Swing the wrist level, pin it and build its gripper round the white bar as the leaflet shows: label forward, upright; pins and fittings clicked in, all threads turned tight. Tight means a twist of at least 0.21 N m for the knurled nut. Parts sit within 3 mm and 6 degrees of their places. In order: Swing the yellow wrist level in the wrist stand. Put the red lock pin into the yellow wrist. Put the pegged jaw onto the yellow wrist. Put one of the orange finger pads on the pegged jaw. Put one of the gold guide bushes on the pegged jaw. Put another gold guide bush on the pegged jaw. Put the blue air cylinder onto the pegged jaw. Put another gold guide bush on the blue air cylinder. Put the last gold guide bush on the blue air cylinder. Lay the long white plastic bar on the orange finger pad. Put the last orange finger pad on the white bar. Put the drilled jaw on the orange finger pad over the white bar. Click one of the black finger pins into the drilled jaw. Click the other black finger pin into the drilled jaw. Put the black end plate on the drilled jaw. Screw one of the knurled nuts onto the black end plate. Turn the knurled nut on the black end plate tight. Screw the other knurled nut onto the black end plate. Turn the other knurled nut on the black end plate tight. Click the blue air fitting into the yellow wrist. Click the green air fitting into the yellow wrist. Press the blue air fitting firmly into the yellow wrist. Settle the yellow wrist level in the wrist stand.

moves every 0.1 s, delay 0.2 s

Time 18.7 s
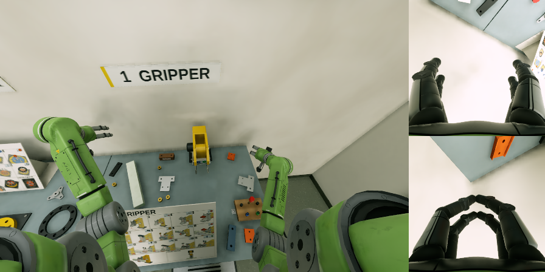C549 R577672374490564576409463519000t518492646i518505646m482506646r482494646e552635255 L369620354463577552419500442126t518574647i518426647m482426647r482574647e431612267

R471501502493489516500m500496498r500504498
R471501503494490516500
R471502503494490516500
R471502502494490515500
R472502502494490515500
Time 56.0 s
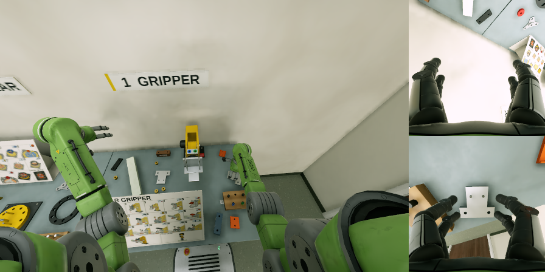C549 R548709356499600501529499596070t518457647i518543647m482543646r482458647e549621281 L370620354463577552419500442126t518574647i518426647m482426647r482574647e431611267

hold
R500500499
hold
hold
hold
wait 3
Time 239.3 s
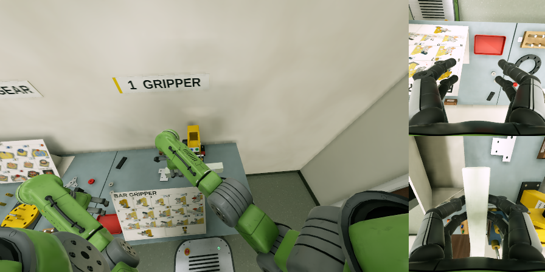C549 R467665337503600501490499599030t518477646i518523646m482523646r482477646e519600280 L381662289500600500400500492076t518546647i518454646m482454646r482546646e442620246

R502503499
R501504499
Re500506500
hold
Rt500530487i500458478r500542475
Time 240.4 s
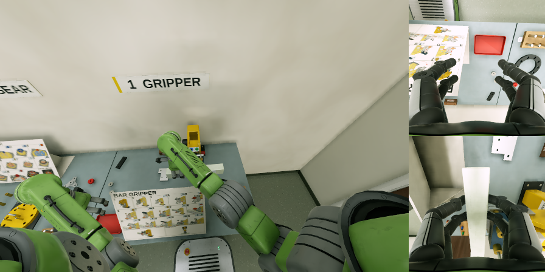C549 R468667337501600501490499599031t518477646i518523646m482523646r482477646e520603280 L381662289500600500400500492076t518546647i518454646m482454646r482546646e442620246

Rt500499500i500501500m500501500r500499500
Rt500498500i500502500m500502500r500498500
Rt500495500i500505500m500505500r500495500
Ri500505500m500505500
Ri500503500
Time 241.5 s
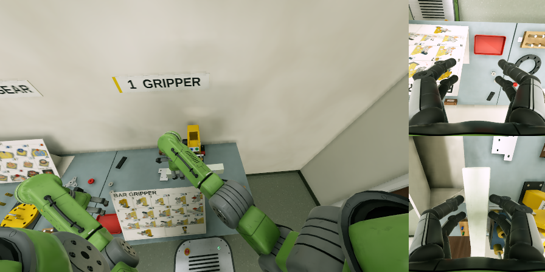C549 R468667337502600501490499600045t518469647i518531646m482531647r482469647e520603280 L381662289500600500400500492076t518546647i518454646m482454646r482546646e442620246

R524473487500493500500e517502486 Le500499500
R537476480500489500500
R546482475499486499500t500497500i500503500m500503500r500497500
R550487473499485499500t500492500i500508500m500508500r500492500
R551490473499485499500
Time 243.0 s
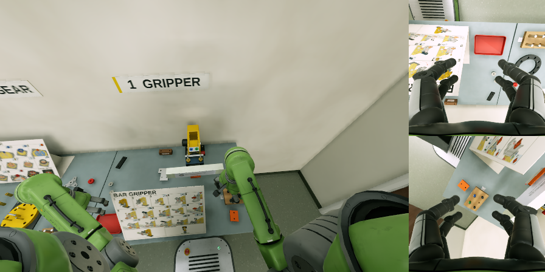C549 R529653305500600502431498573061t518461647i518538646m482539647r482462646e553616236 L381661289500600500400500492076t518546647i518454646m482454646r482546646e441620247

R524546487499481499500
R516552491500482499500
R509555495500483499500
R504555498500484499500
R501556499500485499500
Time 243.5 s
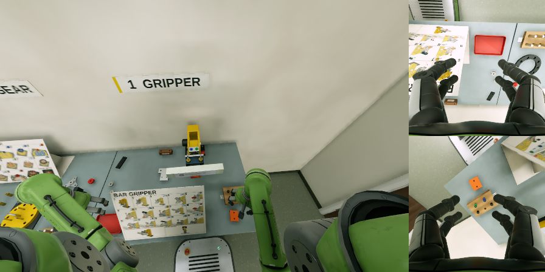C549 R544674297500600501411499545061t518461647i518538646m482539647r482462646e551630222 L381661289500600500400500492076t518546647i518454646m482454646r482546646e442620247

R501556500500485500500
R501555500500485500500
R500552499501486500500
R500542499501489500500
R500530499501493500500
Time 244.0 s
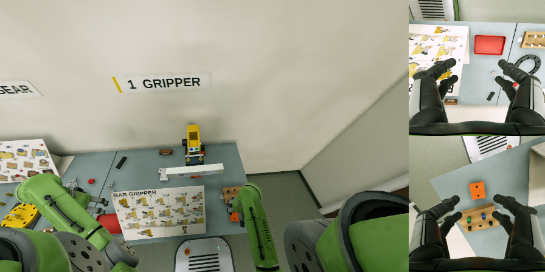C549 R545703296500600499402500518061t518461647i518538646m482539647r482462646e551638220 L381661289500600500400500492076t518546647i518454646m482454646r482546646e442620247

R500519500501496500500
R500512499
R500506499
hold
hold
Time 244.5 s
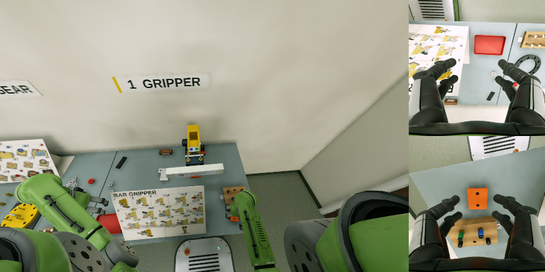C549 R545719296500600500400500506061t518461647i518538646m482539647r482461646e551640221 L381661289500600500400500492076t518546647i518454646m482454646r482546646e442620247

hold
hold
R500500500
R500500501
hold
R500500500
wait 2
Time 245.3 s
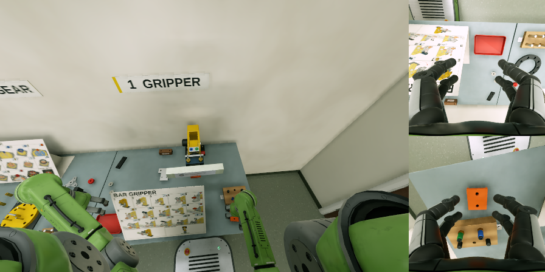C549 R545719296500600500400500506061t518461647i518538646m482539647r482462646e551640221 L381661289500600500400500492076t518546647i518454646m482454646r482546646e442620247

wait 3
R500504500
R500509500
R500515500
R500518500
R500517500
R500513500
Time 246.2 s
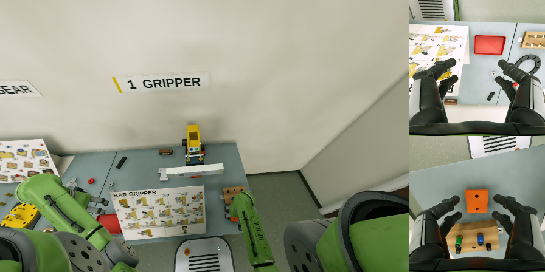C549 R545724296500600500400500506061t518461647i518538646m482539647r482462646e551641222 L381661289500600500400500492076t518546647i518454646m482454646r482546646e442620247

R500509500
R501506499
R501503500
hold
hold
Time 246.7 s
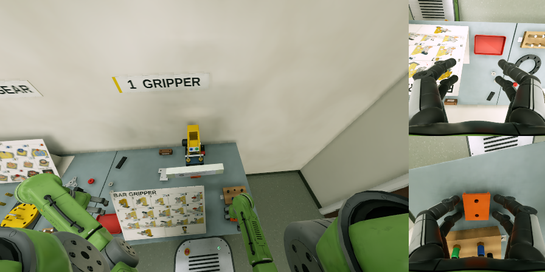C549 R545730297500600500400500506061t518461647i518538646m482539647r482462646e551642224 L381661289500600500400500492076t518546647i518454646m482454646r482546646e442620247

Rt500503500i500497500m500497500r500503500
Rt500508500i500492500m500492500r500508500
Rt500502500i500498500m500498500r500502500
Rt500510498i500485497m500484497r500515497
Rt500523494i500468490m500467490r500533490
Rt500534486i500454478m500453478r500547478
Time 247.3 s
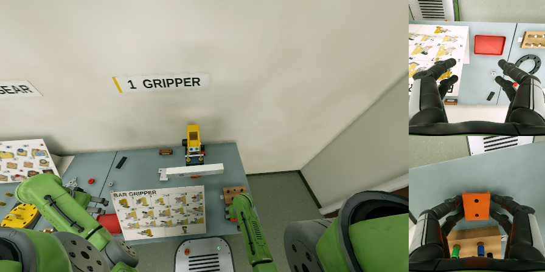C549 R545730297500600500400500506051t518467647i518534646m482535647r482466647e551642224 L381661289500600500400500492076t518546647i518454646m482454646r482546646e442620247

Rt500535485i500454476m500454476r500547476
Rt500532486i500456478m500456478r500544478
Rt500530487i500458480m500458480r500542480
Rt500529489i500459482m500459482r500540482
Rt500528490i500460483m500460483r500539483
Rt500527490i500461483m500461483
Rr500538483
R500497499
R500494499t500526490i500462484m500462484r500537484
R500490500
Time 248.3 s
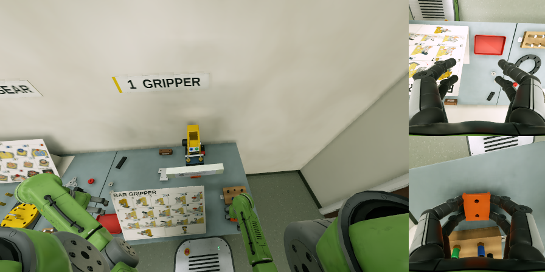C549 R545730297500600500400500506041t518471646i518529645m482529645r482472645e551642224 L381661289500600500400500492076t518546647i518454646m482454646r482546646e442620247

R501486500
R501485499
R500486499
R500490500
R500493500
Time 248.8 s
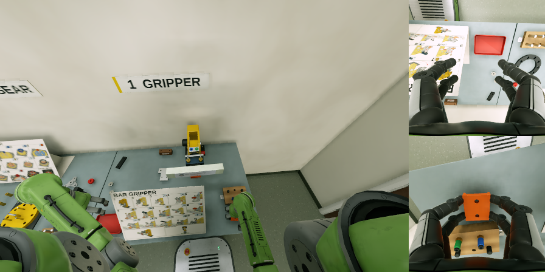C549 R545724297500600500400500506041t518471645i518529645m482529645r482472645e551641223 L381661289500600500400500492076t518546647i518454646m482454646r482546646e442620247

hold
hold
hold
R499493501500497500500
R497484502500494500500
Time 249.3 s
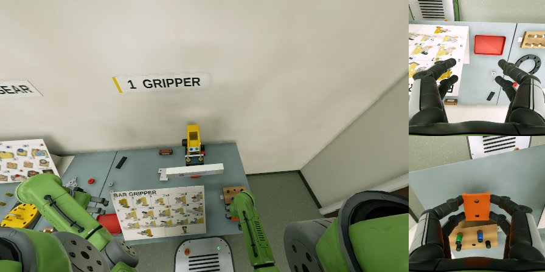C549 R545721297500600500400500506041t518471645i518529645m482529645r482472645e551640222 L381661289500600500400500492076t518546647i518454646m482454646r482546646e442620247

R493472504500489500500
R490462505500485500500
R489454507500482500500
R489452507499480500500
R488451508499480501500
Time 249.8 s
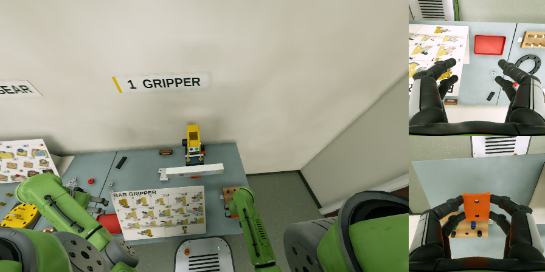C549 R542710298500600501400500491041t518471645i518529645m482529645r482472645e552639222 L381661289500600500400500492076t518546647i518454646m482454646r482546646e442620247

R488452508499480501500
R488451508500480500500
R488451507500480500500
R487451508499480500500
R487453508499480500500
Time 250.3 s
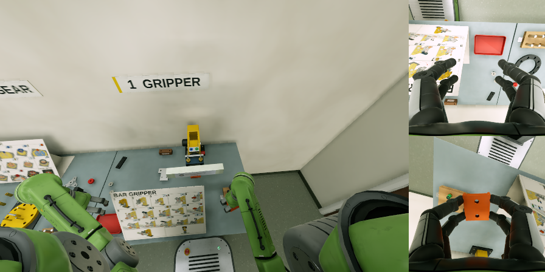C549 R535684302500600501410500456041t518471645i518529645m482529645r482472645e554637228 L381661289500600500400500492076t518546647i518454646m482454646r482546646e442620246

R485456509500480500500
R482460511500480500500
R478465513499480500500
R475471515500480500500
R471477517500480500500
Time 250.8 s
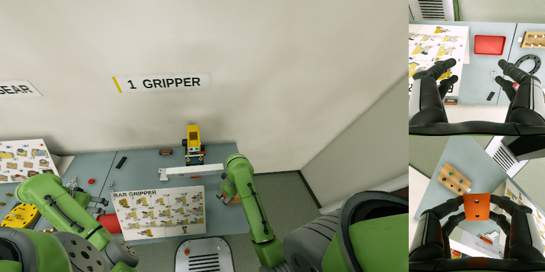C549 R527660307500600501432501427041t518471645i518529645m482529645r482472645e552626240 L381661289500600500400500492076t518546647i518454646m482454646r482546646e442620247

R468482519500480501500
R464489522501481501500
R460494524501481501500
R458497525501480501500
R458499525501480501500
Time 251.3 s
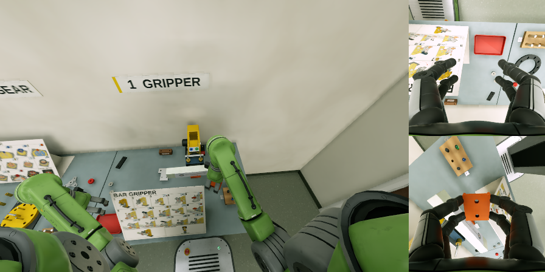C549 R511650317501600500463500407041t518471645i518529645m482529645r482472645e546615254 L381661289500600500400500492076t518546647i518454646m482454646r482546646e442620247

R462504523501481501500e476501529
R468509519501482501500e480501521
R481516511501486501500e490508511 Le500499500
R494520504502490502500e498513502 Le500498500
R501517500502494502500
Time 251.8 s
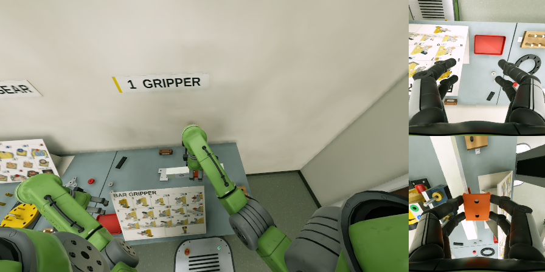C549 R491651329501600499498500400041t518471645i518529645m482529645r482472645e533614270 L381661289500600500400500492076t518546647i518454646m482454646r482546646e442620246

R502511499
R501505499
hold
R500500500500500500500
hold
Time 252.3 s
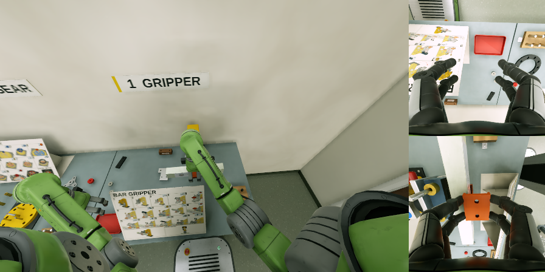C549 R489658330500600501508501400041t518471645i518529645m482529645r482472645e533618270 L381660289500600500400500492076t518546647i518454646m482454646r482546646e442618246

hold
hold
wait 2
R502499498
hold
hold
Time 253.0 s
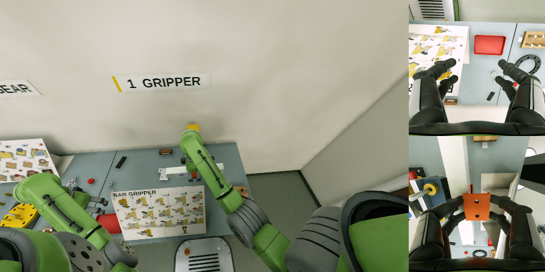C549 R489658330500600501508501400041t518471645i518529645m482529645r482472645e533618270 L381660289500600500400500492076t518546647i518454646m482454646r482546646e442618246

hold
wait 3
R501500506
R500500513
R500500518500499500500
R500501520
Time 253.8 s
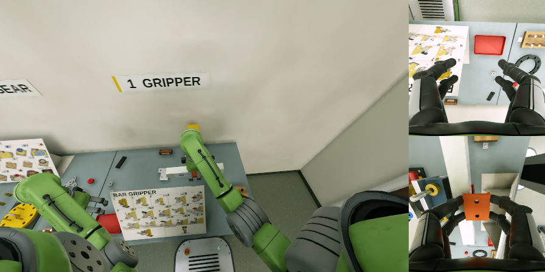C549 R489658332500600501508501400041t518471645i518529645m482529645r482472645e533618271 L381660289500600500400500492076t518546647i518454646m482454646r482546646e442618246

R500503514
R501504506
R501504500
R501505498
R501506498
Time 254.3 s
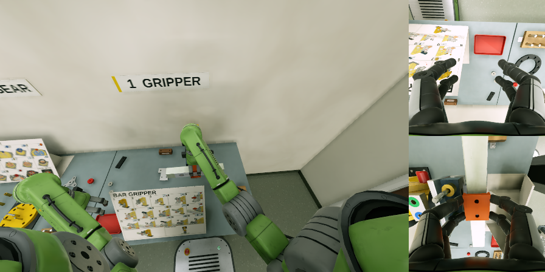C549 R488660339500600500509500400041t518471645i518529645m482529645r482472645e530617277 L381660289500600500400500492076t518546647i518454646m482454646r482546646e442618246

R501505499
R501503499
hold
hold
hold
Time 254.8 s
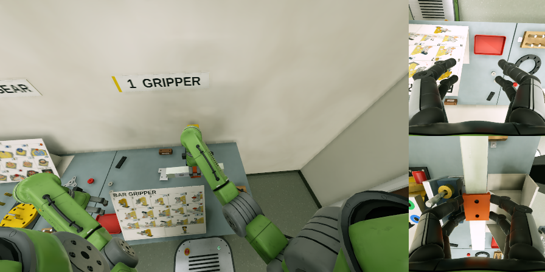C549 R488662339500600501509501400041t518471645i518529645m482529645r482472645e530619277 L381660289500600500400500492076t518546647i518454646m482454646r482546646e442618246

hold
Rt500514496i500479494m500480494r500520494
Rt500500501i500499500m500499500r500501500
Rt500499500i500501500m500501500r500499500
Rt500499500i500501500m500501500r500499500
Rt500499499i500501500m500501500r500499500
Rt500498500i500502500m500502500r500498500
Rt500495500i500505500m500505500r500495500
Ri500505501m500505501r500495501
hold
Rt500499501
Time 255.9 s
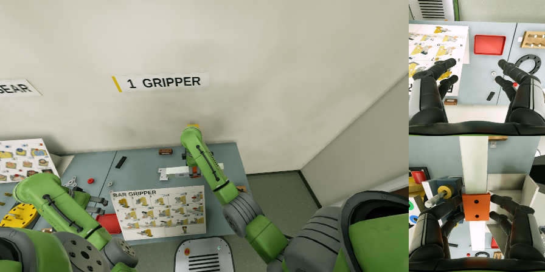C549 R488662339500600501509501400050t518467646i518533646m482533646r482467646e530619276 L381660289500600500400500492076t518546647i518454646m482454646r482546646e442618246

Rr500497500
hold
Rr500497501
Rt500499500r500497501
Rr500496501
R501496500 L498499501i500502500m500502500r500498500
R501489500 L493499505t500492500i500512500m500512500r500488500
R503478499r500499500 L484500512t500498500i500503500m500503500r500498500
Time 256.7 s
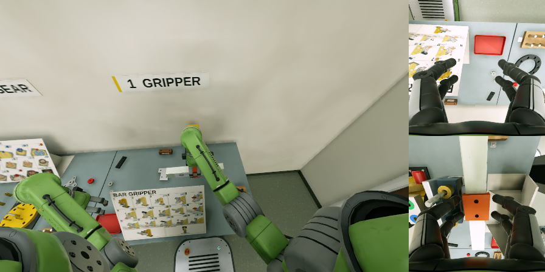C549 R488662339500600501509501400058t518463647i518536646m482537647r482464647e530619277 L381660289500600500400500492076t518546647i518454646m482454646r482546646e442618246

R505468496r500501500e502477499 L473500520t500494500i500508500m500509500r500491500
R515472490 L467501528500501500500t500501500i500496500m500496500r500503500
R531492481e521492477 L467504535
R543510474r500501500e528504467 L477510540501501501500
R548514472e528510464 L491513544e487501515
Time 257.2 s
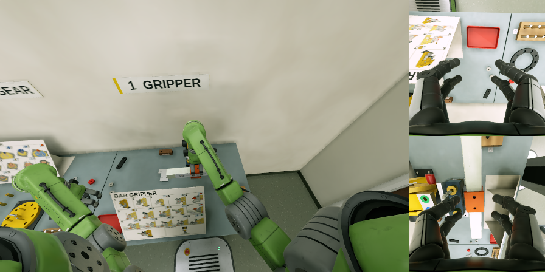C549 R493653336500600502509502400058t518463647i518536646m482537647r482462647e532614275 L368664299501600499400501492065t518541647i518460646m482461646r482540646e431618254

R549516471 L507518543501501502500
R549516472 L519521540
R547516472 L528523536501501501500
R545516473 L534525532
R537513477 L537524530501501501500
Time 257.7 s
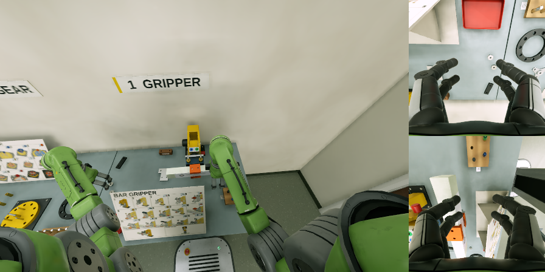C549 R517659322499600502509502400058t518463647i518536646m482537647r482462647e546618255 L368672321501600499400500494069t518543647i518457646m482457646r482542646e422617267

R526509484 L538524529
R515506491 L537523529501501500500
R507503496 L537524529
L537524528
L538525525501501500500
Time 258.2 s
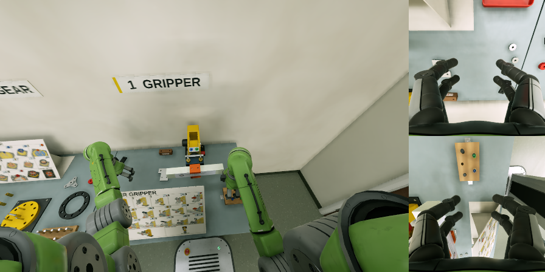C549 R531664314500600501509501400058t518463647i518536646m482537647r482462647e551622242 L387685338500600499400500496069t518543647i518457646m482457646r482542646e428621273

L539526522
L539527519
L540528517
L540529515501501500500
L540530513
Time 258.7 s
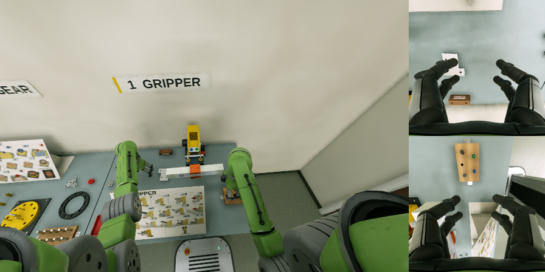C549 R531664314500600501509501400058t518463647i518536646m482537647r482462647e551622241 L407700350500600499400500496069t518543647i518457646m482457646r482542646e434624279

L539529511
L533526509
L524520506501501499500
L515514503
L507510501
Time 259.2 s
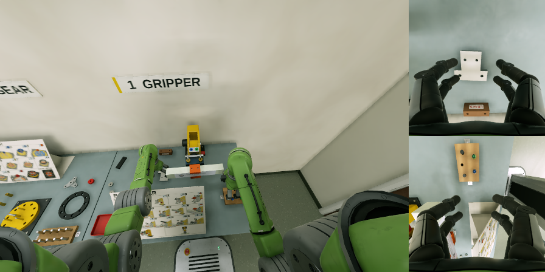C549 R531664314500600501509501400058t518463647i518536646m482537647r482462647e551622241 L426715357500600499400500498069t518543647i518457646m482457646r482542646e440625285

L502506500
hold
hold
L500499499
hold
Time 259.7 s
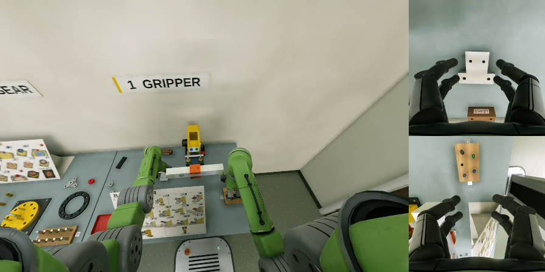C549 R531664314500600501509501400058t518463647i518536646m482537647r482462647e551622241 L429719358500600500400500498069t518543647i518457646m482457646r482542646e442626288

hold
hold
hold
hold
R499500499
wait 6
L500504499
L501509499500500501500
L501514500
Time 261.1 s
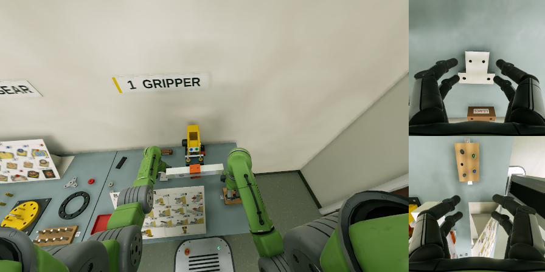C549 R530664314500600501509501400058t518463647i518536646m482537647r482462647e551622241 L429719358501600500400501498069t518543647i518457646m482457646r482542646e441626288

L500518499
L500517499
L500514499
L500509500
L500505499
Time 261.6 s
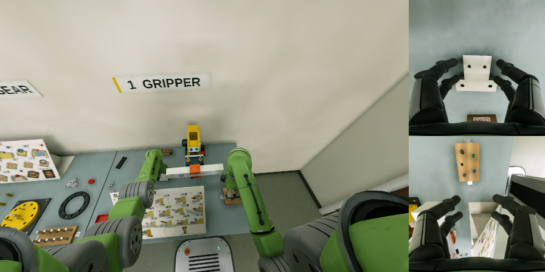C549 R530664314500600501509501400058t518463647i518536646m482537647r482462647e551622241 L429727358500600500400500498069t518543647i518457646m482457646r482542646e441625292

hold
L501501498
hold
Lt500494500i500506500m500506500r500494500
Lt500489500i500511500m500511500r500488500
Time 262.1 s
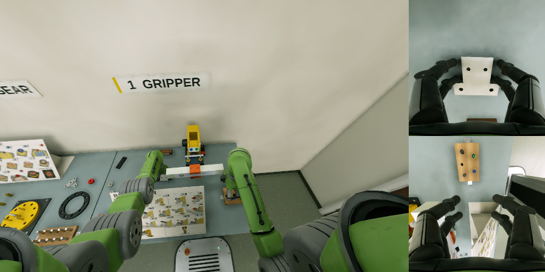C549 R530664314500600501509501400058t518463647i518536646m482537647r482462647e551622241 L429730358500600500400500498069t518543647i518457646m482457646r482543646e440624295

Lt500496500i500507500m500507500r500493500
Lt500484496i500525495m500524495r500476495
Lt500472491i500540486m500540486r500461486
Lt500465486i500549477m500549477r500451477
Lt500467487i500546479m500546479r500454479
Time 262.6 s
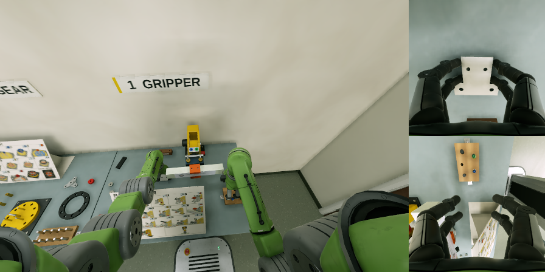C549 R530664314500600501509501400058t518463647i518536646m482537647r482462647e550622242 L429730358500600500400500498052t518534646i518466646m482466646r482534646e440624295

Lt500470489i500543482m500543482r500457482
Lt500472490i500541483m500541483r500459483
Lt500473491i500540485m500539485r500461485
Lt500474492i500539486m500538486r500462486
Li500538486
Lt500475492m500537486r500463486
Li500537486
L500499498
L500496498
L500492498
L500486499
R501499498 L500483500
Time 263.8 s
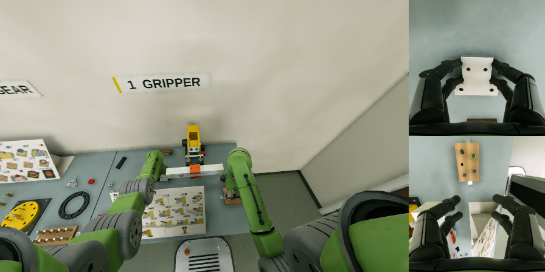C549 R530664314500600501509501400058t518463647i518536646m482537647r482462647e551622241 L429730358500600500400500498049t518533646i518467646m482467646r482533646e441625294

L500483500
L500486499
L501490499
L501494500
hold
